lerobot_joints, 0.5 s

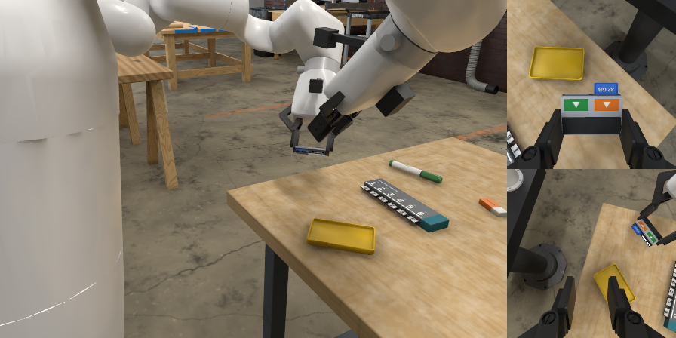R joints 31 8 -13 103 41 71 -98, 514 -29 241, -14 59 -80, 98 21 -1, 36. L joints 4 52 5 50 27 103 -127, 621 130 133, -47 -44 -76, -69 72 1, 59. Camera 86 -467 435, 50 76 -42, 84 -54 1
{"right_j1.pos": 31.5, "right_j2.pos": 7.6, "right_j3.pos": -12.8, "right_j4.pos": 103.0, "right_j5.pos": 41.4, "right_j6.pos": 70.8, "right_j7.pos": -98.0, "right_grip.pos": 40, "left_j1.pos": 4.3, "left_j2.pos": 52.0, "left_j3.pos": 5.4, "left_j4.pos": 50.1, "left_j5.pos": 27.1, "left_j6.pos": 103.3, "left_j7.pos": -127.1, "left_grip.pos": 66}

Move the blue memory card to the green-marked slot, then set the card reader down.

{"right_j1.pos": 32.8, "right_j2.pos": 5.2, "right_j3.pos": -10.9, "right_j4.pos": 114.0, "right_j5.pos": 57.8, "right_j6.pos": 50.0, "right_j7.pos": -95.0, "right_grip.pos": 40, "left_j1.pos": 1.9, "left_j2.pos": 45.6, "left_j3.pos": 6.8, "left_j4.pos": 61.0, "left_j5.pos": 35.4, "left_j6.pos": 97.3, "left_j7.pos": -120.8, "left_grip.pos": 55}
